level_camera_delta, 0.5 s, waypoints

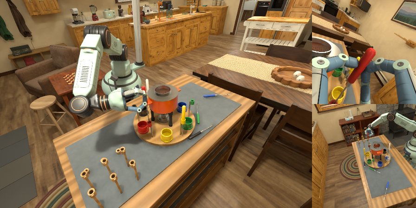R -57 331 493, 97 1 23, 23 0 -97, 10, tips 0 -19 132, 6 7 129, -6 7 130. Base. Camera 639, -4 61 79, 100 6 0

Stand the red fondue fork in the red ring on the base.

R506563500499500503490t500510493i494493494m507493493 B500500500
